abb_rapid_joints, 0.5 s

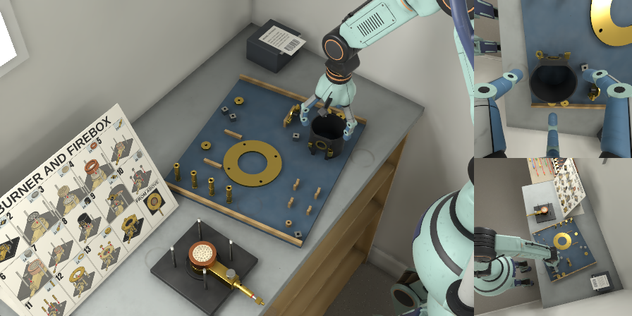R joints 6 18 122 1 34 11, 397 -43 108, 1 0 -100, 95 -30 1, 106, tips 0 -61 147, 53 30 147, -53 30 147. Torso joints 308. Base. Camera -48 901 1229, 39 -49 -78, -79 -61 0
MoveAbsJ [6.0,18.4,122.1,0.7,33.7,11.1], vmax, fine, tool0;
g_MoveTo 105.6;
Set_thumb [0.0,-61.2,146.8];
Set_index [52.5,30.3,146.6];
Set_middle [-52.7,30.0,146.9];
Set_torso [307.6];
Set_base [0.0,0.0,0.0];

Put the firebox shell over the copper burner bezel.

MoveAbsJ [5.7,22.9,122.8,0.7,28.4,12.1], vmax, fine, tool0;
g_MoveTo 105.9;
Set_index [52.9,30.4,146.6];
Set_middle [-53.0,30.1,146.9];
Set_base [0.1,0.0,0.0];
